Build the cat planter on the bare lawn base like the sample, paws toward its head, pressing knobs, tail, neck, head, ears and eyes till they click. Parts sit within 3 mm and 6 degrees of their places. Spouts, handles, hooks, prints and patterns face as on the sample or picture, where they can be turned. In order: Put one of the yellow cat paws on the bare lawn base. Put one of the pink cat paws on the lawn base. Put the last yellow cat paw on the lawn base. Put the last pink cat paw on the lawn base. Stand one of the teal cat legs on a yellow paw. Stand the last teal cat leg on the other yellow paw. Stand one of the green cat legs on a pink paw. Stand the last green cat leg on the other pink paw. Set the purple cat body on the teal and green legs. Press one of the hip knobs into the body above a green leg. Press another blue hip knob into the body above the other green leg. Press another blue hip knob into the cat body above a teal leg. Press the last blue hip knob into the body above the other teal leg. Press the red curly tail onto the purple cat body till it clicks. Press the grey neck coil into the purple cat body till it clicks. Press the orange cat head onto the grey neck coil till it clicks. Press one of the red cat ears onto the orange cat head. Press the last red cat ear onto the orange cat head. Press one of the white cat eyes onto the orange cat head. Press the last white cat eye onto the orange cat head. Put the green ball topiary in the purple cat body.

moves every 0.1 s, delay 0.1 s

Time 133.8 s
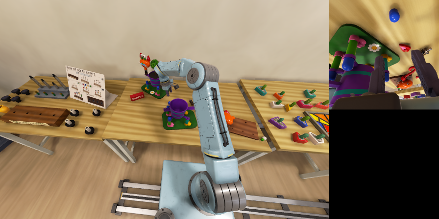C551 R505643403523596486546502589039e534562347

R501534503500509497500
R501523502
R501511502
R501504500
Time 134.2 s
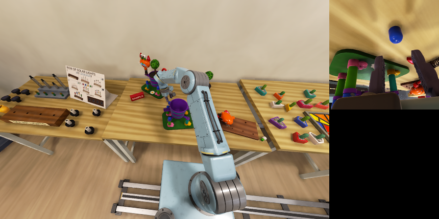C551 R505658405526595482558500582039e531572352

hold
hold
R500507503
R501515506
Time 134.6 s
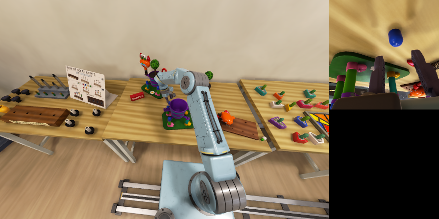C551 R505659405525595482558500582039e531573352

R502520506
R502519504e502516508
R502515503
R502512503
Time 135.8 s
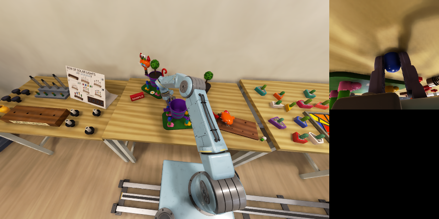C551 R506670408525595482558500582022e531582356

hold
R500500500500500500490
hold
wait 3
R500487500
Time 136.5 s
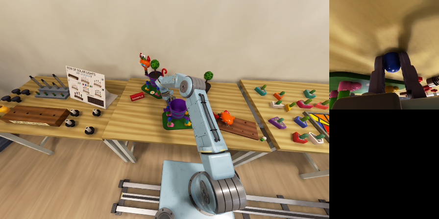C551 R506670408525595482558500582022e531582356

R500473500
R500460497
R500452494
R500446494501503500500
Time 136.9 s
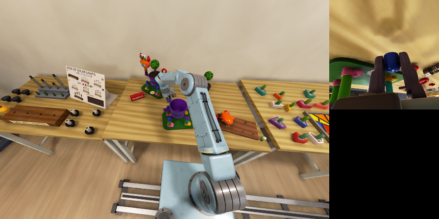C551 R506660407525595482558500582022e531575353

R500448496502506500500
R500459498504511500500
R500470498505515499500
R500476499506518499500
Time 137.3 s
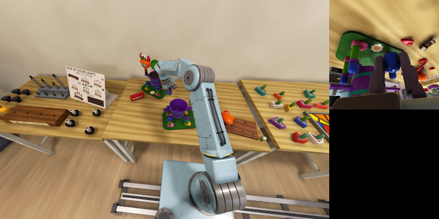C551 R506638405524596484565497576022e532562347

R500478499507518500500
R501478499506518500500e506487492
R501479499506518500500
R501479499506518500500
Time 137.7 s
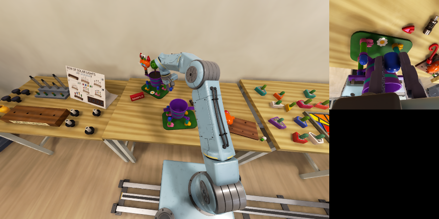C551 R506628405521597487583490555022e533555343

R501479497506518500500
R502479496505518500500
R502479496505518501500
R503479496505518501500
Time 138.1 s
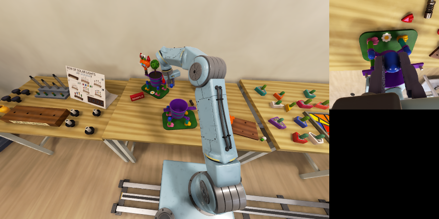C551 R507619404517598490595486529022e535549338

R504480495505518501500
R504480494505518501500
R505481493505518501500
R506481492505518501500
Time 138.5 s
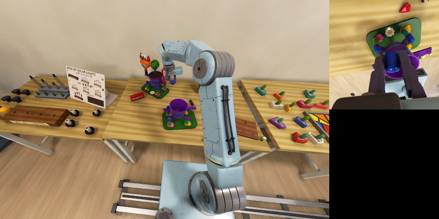C551 R508610402514599493599486501022e536543333

R507482490504518502500
R508484489504518502500
R510485488504519502500
R510487486504519502500
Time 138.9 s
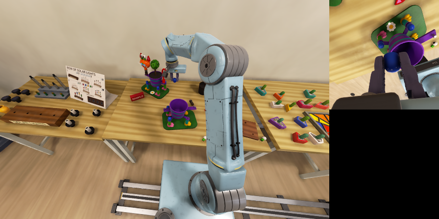C551 R512602398510599497596489472022e538536325

R511489485504518502500
R511491484504518503500
R511492484503518503500
R512494484503518503500
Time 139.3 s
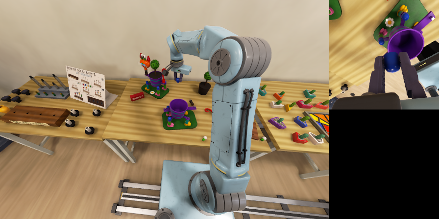C551 R516597391506600501584495446022e541529316

R512496484503519503500
R512498483503519503500
R512499483503518503500
R512501483502518503500
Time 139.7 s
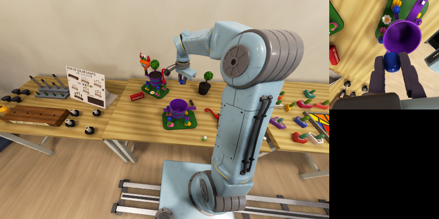C551 R521595384503600504566502425022e543523306

R513502483502518504500
R512505483502519504500
R512506483502519504500
R511508485502518504500
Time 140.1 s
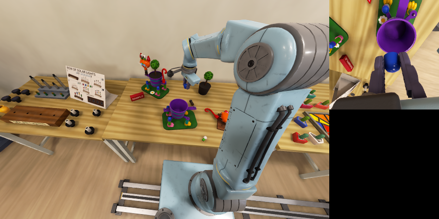C551 R527597377499600508541507409022e545519297

R511510485502518504500
R510511486501518504500
R510513487501518505500
R509515488501518505500
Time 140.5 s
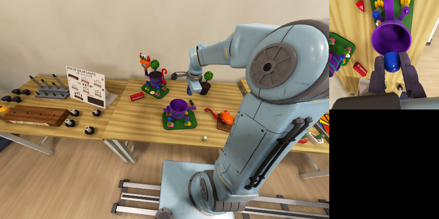C551 R532601370496599511514512402022e546517290

R508516489501518505500
R506518491501518505500
R505519492501518505500
R505519493501519505500
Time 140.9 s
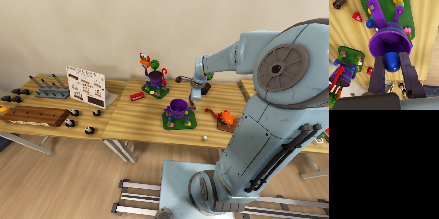C551 R535609365491598515482513402022e547516287

R505519494501518506500
R504521495500518506500
R503521496500518506500
R502520497500518506500
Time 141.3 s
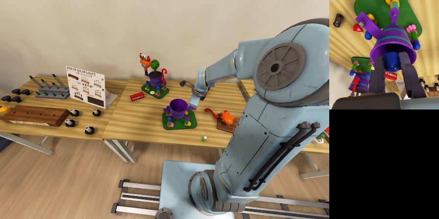C551 R537617363488598518458511410022e548517289

R502520497500518506500
R501521497500518506500
R501523498500517507500
R502525498500517507500
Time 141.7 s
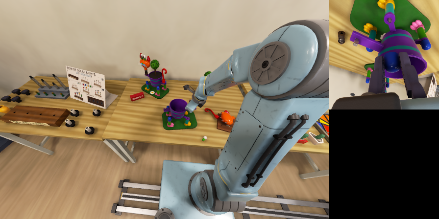C551 R538626361485596522434506425022e548518293

R502529499499516506500e512509521
R501528499499510504500e513510522
R500523500500505502500e511509520
R499513499e506505511
